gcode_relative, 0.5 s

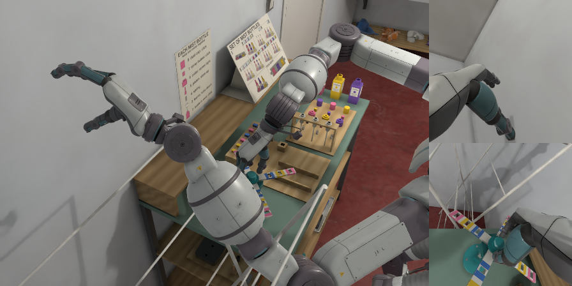R 634 256 230, 0 -2 -100, 56 83 -2, 24, tips 21 27 153, 22 88 155, 9 54 88. L 865 667 702, 91 37 -18, -20 0 -98, 119, tips 21 14 152, 30 -130 154, 6 -130 154. Camera 232 1080 1158, 42 -63 -65, -85 -53 -4

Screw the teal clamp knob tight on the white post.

T1 G91 G1 X-0.6 Y2.0 Z-1.0 A0.4 B0.2 C35.2 S24.0
T1 M100 (middle) 0.0 -0.2 5.0
T2 G91 G1 X0.2 Y-0.3 Z0.0
